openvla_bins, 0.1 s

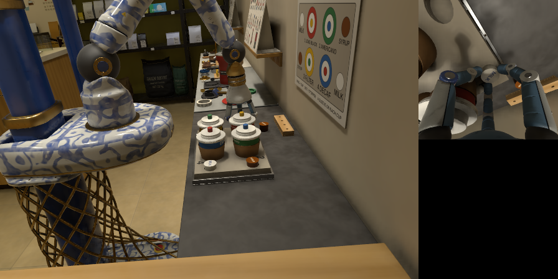R 116 -55 1018, 15 88 45, 88 -33 35, 33, tips 0 -21 146, 24 13 147, -22 13 147. Base. Camera 453, -9 -90 -43

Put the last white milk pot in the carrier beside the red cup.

128 127 127 126 128 129 65 128 128 128 129 128 128 126 128 128 128 128 128
